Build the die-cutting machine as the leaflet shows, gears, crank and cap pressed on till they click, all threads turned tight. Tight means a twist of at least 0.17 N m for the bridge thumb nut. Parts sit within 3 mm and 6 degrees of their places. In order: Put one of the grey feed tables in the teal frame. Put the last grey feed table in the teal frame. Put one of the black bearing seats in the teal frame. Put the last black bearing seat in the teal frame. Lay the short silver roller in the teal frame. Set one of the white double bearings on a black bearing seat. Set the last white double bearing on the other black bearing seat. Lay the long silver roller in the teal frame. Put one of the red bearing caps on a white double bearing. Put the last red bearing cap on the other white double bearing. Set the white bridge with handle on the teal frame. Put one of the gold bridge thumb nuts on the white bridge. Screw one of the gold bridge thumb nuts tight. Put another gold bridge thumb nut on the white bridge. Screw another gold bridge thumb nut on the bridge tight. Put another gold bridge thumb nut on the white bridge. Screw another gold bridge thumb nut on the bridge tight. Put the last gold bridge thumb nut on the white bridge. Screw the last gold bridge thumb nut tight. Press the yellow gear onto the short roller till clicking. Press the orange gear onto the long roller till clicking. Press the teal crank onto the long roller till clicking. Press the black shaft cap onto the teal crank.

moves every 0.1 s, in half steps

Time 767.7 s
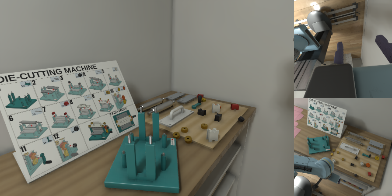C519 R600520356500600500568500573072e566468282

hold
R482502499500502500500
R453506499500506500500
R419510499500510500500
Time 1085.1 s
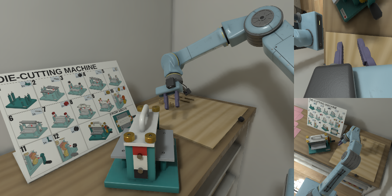C519 R527560397499574433419539544033e593492395

R579512514524532453500
R579512514525534457500
R581510515528536460500
R579510516528536460500
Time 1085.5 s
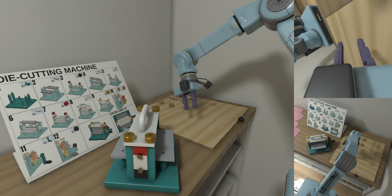C519 R545562400509585448450549571033e597481385

R578510515529536462500
R578512515532538464500
R578510515534540469500
R579510516532542470500
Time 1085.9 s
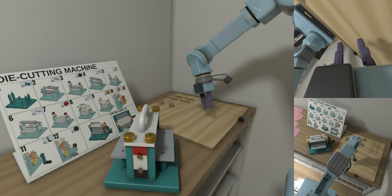C519 R562564404518592465487538592033e600473375

R579510516534542471500
R579510516537542474500
R579508516539542477500
R579510516539542480500
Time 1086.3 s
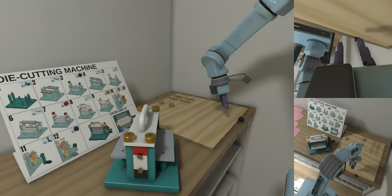C519 R580566407527595483523510597033e603467365

R575514515537540483500
R567518512532536484500
R548526508523524489500
R530530507513512493500
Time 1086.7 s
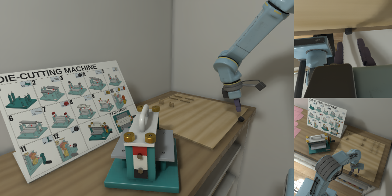C519 R593571410533594496545488588033e604465361

R514520503507506496500
R503508500
hold
hold
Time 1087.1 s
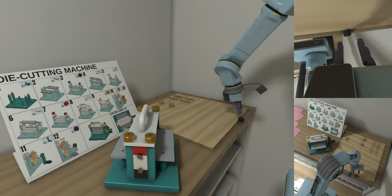C519 R594573410535594497547485587033e603466362

hold
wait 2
R507516499499500501500
R513532498500498503500
R514536500
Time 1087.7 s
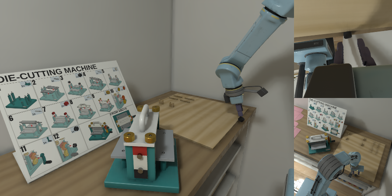C519 R595575410534594497546486587033e603467364

R513530498
R511524500
R509516503
R504508501
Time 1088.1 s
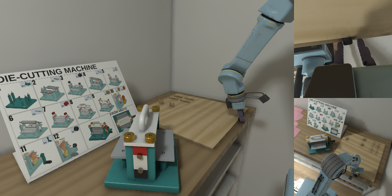C519 R597582410533594498546486588033e602469368

hold
R500500500
R500500500499500501481
hold
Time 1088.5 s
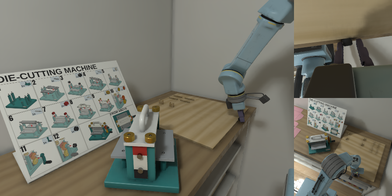C519 R598582410533594497546487588025e603469368

hold
hold
hold
hold
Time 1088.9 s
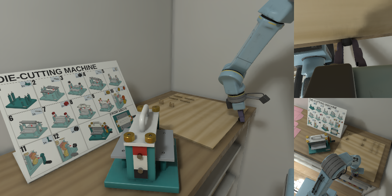C519 R598582410533594497546487588021e603469368

R500500500500500500490
hold
hold
hold
hold
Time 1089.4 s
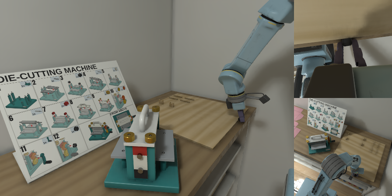C519 R598582410533594497546487588021e603469368

R494478500499498501500
R484456499494492503500
R460452495485478507500
R433464491475466512500
